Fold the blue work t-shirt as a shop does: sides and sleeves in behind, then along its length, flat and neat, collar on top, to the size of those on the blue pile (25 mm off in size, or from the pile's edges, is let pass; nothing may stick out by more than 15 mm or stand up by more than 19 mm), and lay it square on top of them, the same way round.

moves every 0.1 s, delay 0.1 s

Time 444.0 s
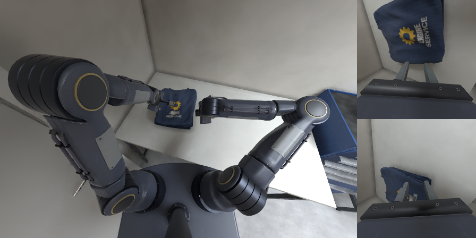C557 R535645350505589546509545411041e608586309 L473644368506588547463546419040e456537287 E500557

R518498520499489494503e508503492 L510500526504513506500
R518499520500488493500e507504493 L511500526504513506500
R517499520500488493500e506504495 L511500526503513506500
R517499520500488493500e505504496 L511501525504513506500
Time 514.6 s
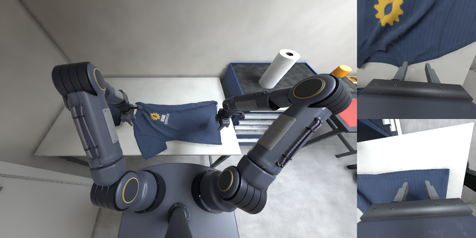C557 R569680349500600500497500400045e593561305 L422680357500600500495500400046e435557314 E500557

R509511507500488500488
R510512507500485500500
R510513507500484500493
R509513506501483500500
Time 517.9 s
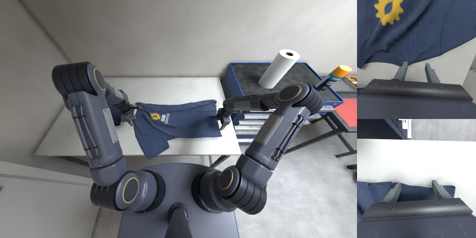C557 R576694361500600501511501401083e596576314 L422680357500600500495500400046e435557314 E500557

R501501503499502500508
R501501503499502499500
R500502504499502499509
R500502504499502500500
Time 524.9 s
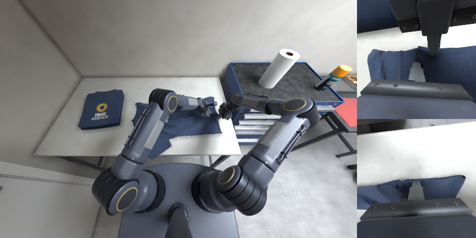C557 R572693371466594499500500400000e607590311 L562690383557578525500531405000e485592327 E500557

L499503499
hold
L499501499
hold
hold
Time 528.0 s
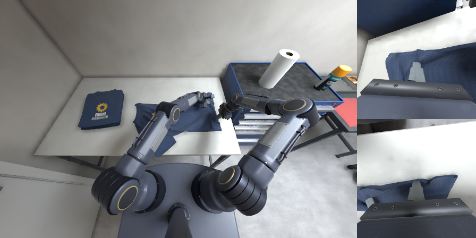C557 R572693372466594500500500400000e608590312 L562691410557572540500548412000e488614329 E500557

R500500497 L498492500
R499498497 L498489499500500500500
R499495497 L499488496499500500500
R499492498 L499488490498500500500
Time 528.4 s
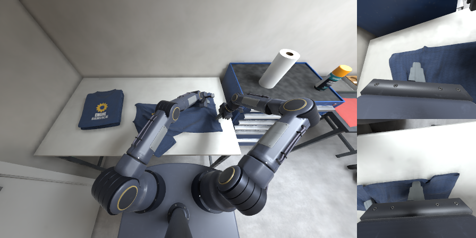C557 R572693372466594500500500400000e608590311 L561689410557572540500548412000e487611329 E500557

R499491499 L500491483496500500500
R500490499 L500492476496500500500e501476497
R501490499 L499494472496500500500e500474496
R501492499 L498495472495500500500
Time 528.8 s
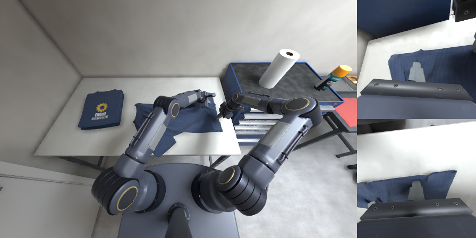C557 R572690371466594500500500400000e607588310 L562685404557574536500544410000e487603328 E500557

R501494499 L499497473495500500500
L499499476495500500500
R500497499 L499500478496500500500
L499500480496500500500
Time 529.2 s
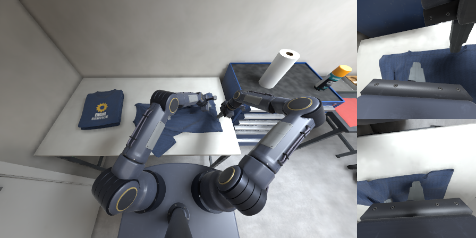C557 R573687371466594500500500400000e608586309 L562684394557576532500538408000e486594327 E500557

L499500482496500500500
L499501486
L499500489498500500500
L499500493
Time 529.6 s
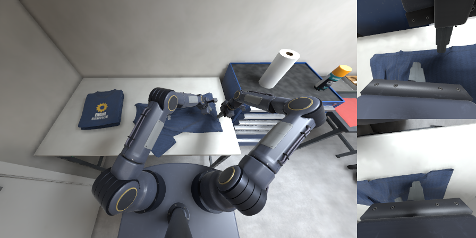C557 R573687371466594500500500400000e608586309 L561685387557577528500534406000e485590326 E500557

hold
hold
hold
R501502498 L507502494499500499500
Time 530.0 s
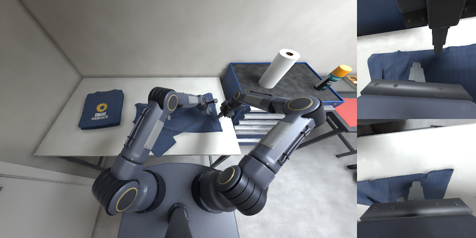C557 R573687371466594500500500400000e608586309 L561685385557578527500533405000e485589326 E500557

R503505496 L514505490498500499500
R503508497 L511507491
R500509498 L503508497
R499509499 L499509499
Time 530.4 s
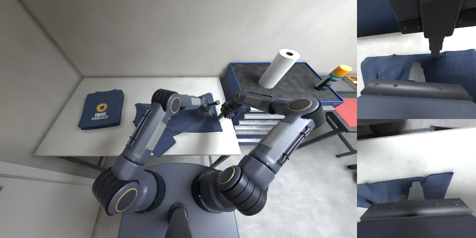C557 R574690371466594500500500400000e608587309 L565688383557578526501531405000e488591325 E500557

R499508499 L499507500
R500506499 L499506499
R499504499 L499505499
R499503499 L499503499
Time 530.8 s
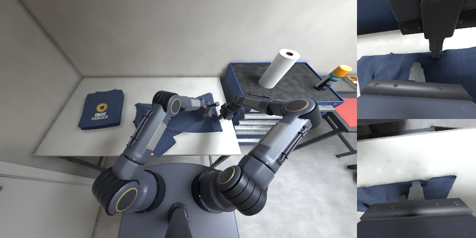C557 R574693371466594500500500400000e608590310 L566691383557578525501531405000e488594326 E500557

R499503499 L499501500
hold
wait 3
L499500501
L499500503501500500500
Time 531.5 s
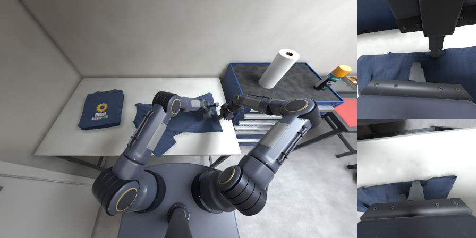C557 R574693371466594500500500400000e608590311 L566692383557578526501531405000e488596327 E500557

L498500506502500500500
L498500509502500500500
L498500512502500500500
L498500514503500500500
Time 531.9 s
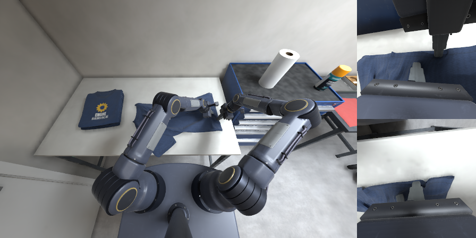C557 R574693371466594500500500400000e608590311 L565692386558577527501533405000e488597327 E500557

L497500515504500500500
L497500517504500500500
L498500517504500501500
L497500517504500501500
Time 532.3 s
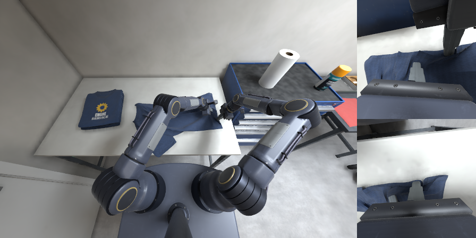C557 R574693371466594500500500400000e608590311 L565692392558576530500537407000e488600328 E500557

L497500517504500500500
L497500517504500500500
L497500517504499500500
L496500518504499500500
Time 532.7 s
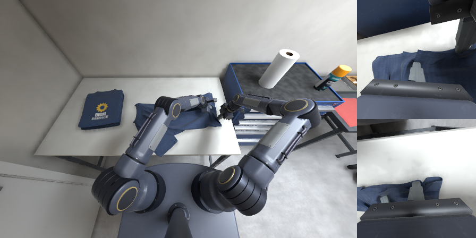C557 R574693372466594500500500400000e608590311 L565692398558575533500541409000e488605329 E500557

L497502517504500500500
L497501516
L497501514503500500500
L497501513503499500500
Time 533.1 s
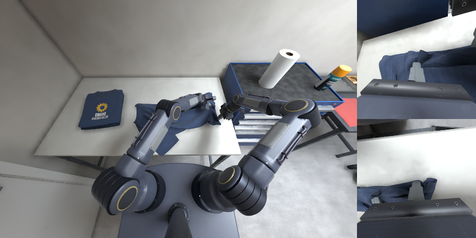C557 R574693371466594500500500400000e608590311 L564691405558573537500545411000e489610329 E500557

L498501511503499501500
L498501510503500501500
hold
hold
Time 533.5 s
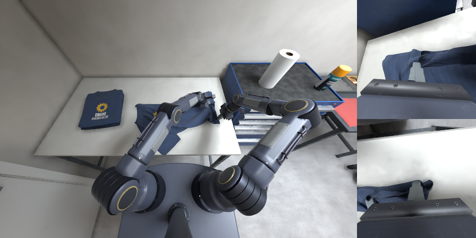C557 R574693372466594500500500400000e608590311 L564691410557572540500548412000e489615329 E500557

hold
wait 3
R500502497 L499499500
R501501497 L499497500
R501499497 L499494500
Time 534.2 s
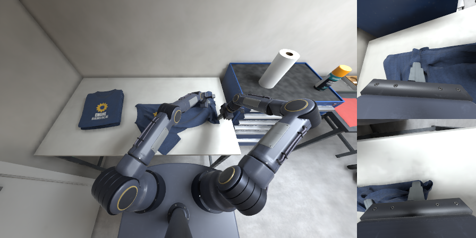C557 R574693371466594500500500400000e608590311 L563691411557572540500549413000e489616329 E500557

R501497497 L499492499
R501496498 L499490499
R501494499 L499490498
R501493499 L499489498
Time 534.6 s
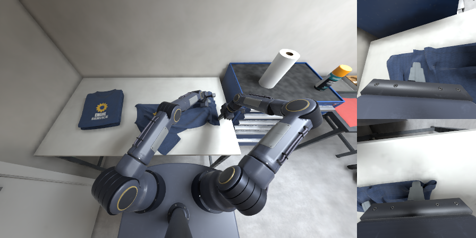C557 R575692371466594500500500400000e608589310 L563688411557572540500549413000e489613328 E500557

R500493499 L498490498
R500494499 L497489498499499500500
R501493499500500500510 L494489497498499501510
R501492499500500500506 L488488494497499502507e499481498
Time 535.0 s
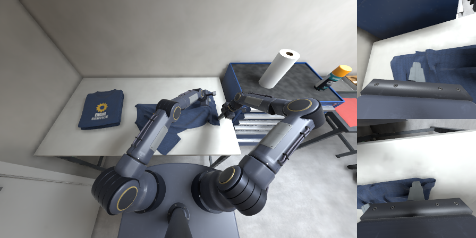C557 R575690371466594500500500400000e609588309 L563684410557572540500548412000e489609328 E500557

R501492499500500499507 L482486490497499503500
R501492500 L475485487497499503500
R501491500501500499504 L469485485497499503509
R501491500501500499500 L463486482496498503500
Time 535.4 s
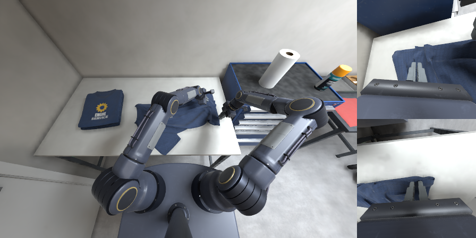C557 R576687371467594499500500400006e608586308 L555679407553576538500545411004e486597328 E500557

R501491500500500499507 L461487480496498503500
R501491500500500499500 L458488480496499503500
R501491500500500499503 L457491480496499503504
R500492500500500498500 L458493480495499504500
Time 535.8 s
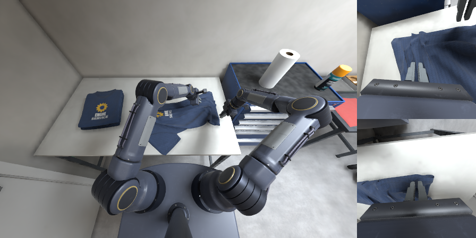C557 R577683371468595500500500400011e608584307 L538674399549580535500540408012e476581327 E500557

R500493500500500498504 L460495480495498505504
R499494500500500497500 L460496481495498506500
R499495501500500497504 L459497480495499506503
R497494502500500497500 L457497480495499506500e489482490
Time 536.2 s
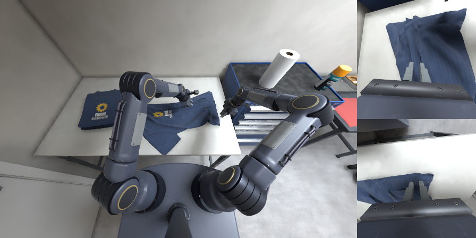C557 R577681372471596500500500400019e607581307 L522672391542585530500534406019e467570324 E500557

R497494502500500496504 L456498480495499507504e491482489
R496494503500500496500 L455497479495498507500
R496494503500500496504 L455497479495498506503
R496495503500500496500 L455498480495498506500
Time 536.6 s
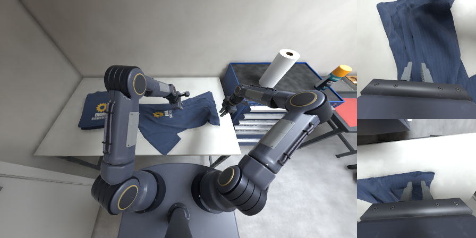C557 R576679373476597500500500400027e604579309 L504671383534591525499527404026e462562319 E500557

R496495504500500496503 L454499479494499507503
R495496504500500497500e496502505 L455499479494499507500
R495497504501500497504e496501505 L456498480495499506504
R496497504501500496500 L457498481495499506500
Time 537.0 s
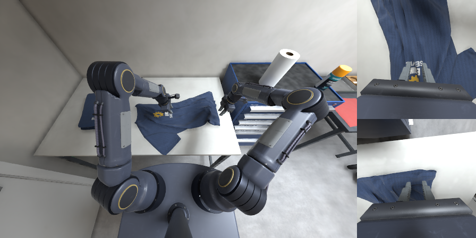C557 R575677375481598500500500400034e602578310 L486671375525595518499519402033e456556315 E500557

R496497504500500496503 L457499481495498506503
R495498504500499497500 L459500482495498506500e495494493
R496499504500499497500 L461499483495498506500
R496499503500498497500 L464499484496499505500
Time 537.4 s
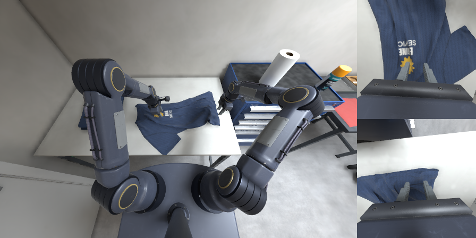C557 R573677377485599500501500400037e599577312 L468671367517598512500512401036e451552311 E500557

R496499503500497496503 L464501486497498504503
R496500503501497496500 L466503487497498504500
R496499503501497497500 L468503487497498504500
R497500503500497497500 L471504487497499503500
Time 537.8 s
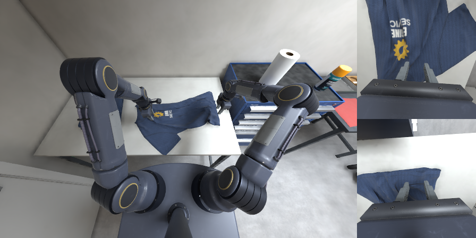C557 R572677379491600500505500400040e596577314 L454671362510599508502508400039e447551309 E500557

R497500503500497497503 L471505488498498503503
R496500503500498497500 L472506490498498503500
R497500502500498498500 L475505490498499503500
R498500503500498498500 L477505491498499503500
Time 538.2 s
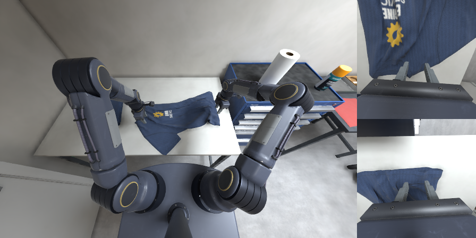C557 R571677380495600499508500400043e594577316 L443673357506600505504504400042e443551309 E500557

R498500503501498498500 L478505491498499502500
R497500502501498498500 L479505492498499502500e497504504
R497500501500498498503 L482505493499499502503
R498500502500498498500 L484504494499499502500
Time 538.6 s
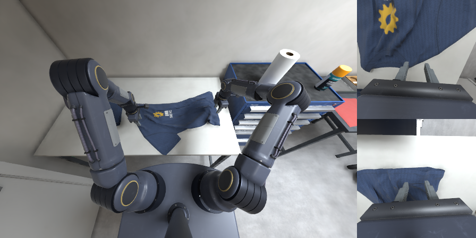C557 R570677382497600500511500401043e592577318 L434676354503600502505502400042e441552309 E500557

R498500502500498498500 L485504494499499502504
R498500501 L487503495499499502500
R499500500500499499500 L489503495499499501500
R500500500
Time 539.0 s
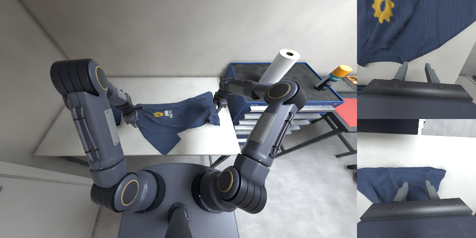C557 R569678383499600499514500401046e590578319 L428677352500600500507500400046e440553310 E500557

L497500498
hold
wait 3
L501500500
hold
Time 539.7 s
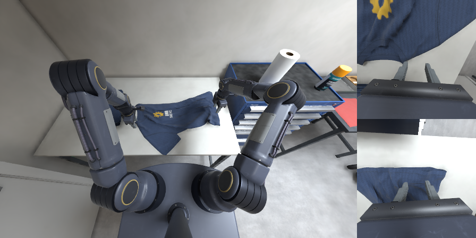C557 R569678383500600499514499401046e590578319 L427678352500600500507500400046e439553310 E500557

hold
hold
R500503498 L503503498500499500500
R500507497501501500500 L506507497
R501510496500503500500 L509510497500498500500
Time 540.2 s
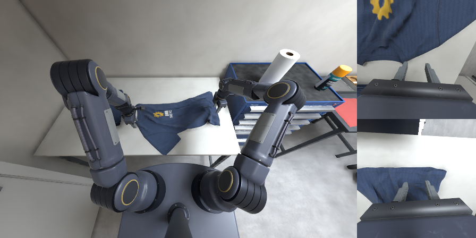C557 R569678383500600500514500401046e590578320 L428678352500600500508500400046e439553311 E500557

R502511496500503500500 L510512496500497500500
R502513496500503500500 L510514496500496500500
R502515496500504500500 L510515496500495500500
R502515496500504500500 L510514496500495500500
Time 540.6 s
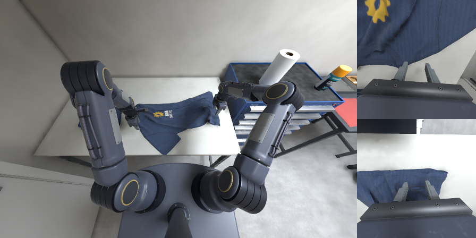C557 R570683382500600500510500401046e590580320 L431684351500600500512500401046e441556314 E500557

R502514497501504500500 L509514496500495500500
R501512497501504500500 L506512497500496500500
R500511498500504500500 L503511498501496500500
R499509498 L501509499
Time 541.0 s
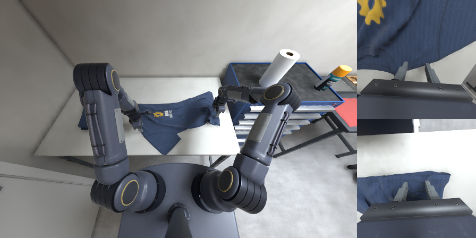C557 R570690381500600500504500400046e590583321 L435690350500600500519500402046e444560318 E500557

R499507499 L500508499500499500500
R500505499 L500506499
R500504499 L500504499
R500503499 L500503500
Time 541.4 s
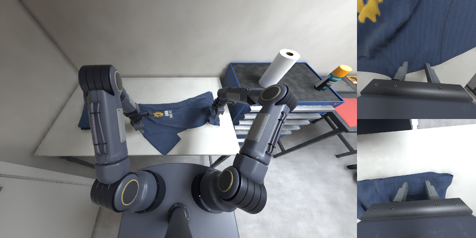C557 R570693380500600500502500400046e590585323 L435693349500600500521500402046e444562320 E500557

hold
R500502499
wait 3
R500502499500500500494 L500502499500500500494
hold
